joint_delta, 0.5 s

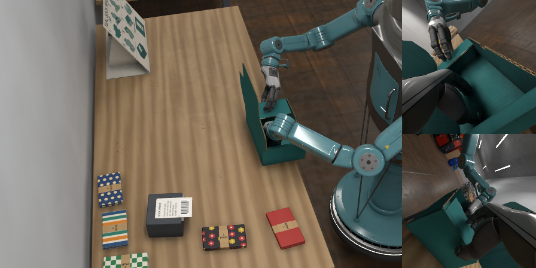R joints 41 32 -28 101 83 -62 -67, 538 -100 868, 40 35 -85, -4 93 36, 58, tips 15 11 124, 21 85 126, 4 83 125. L joints 58 15 -43 77 67 -77 -45, 546 41 797, 0 -1 -100, -12 99 -1, 48, tips 15 -17 124, 21 -81 125, 4 -79 125. Torso joints 235. Base. Camera 892 1251 2119, -5 -71 -71, -99 14 -7

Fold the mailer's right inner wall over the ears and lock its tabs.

R526495468493450485524490t500505500i500495499m500495500 L493501496491496506491501t500502501i500502501m500500501
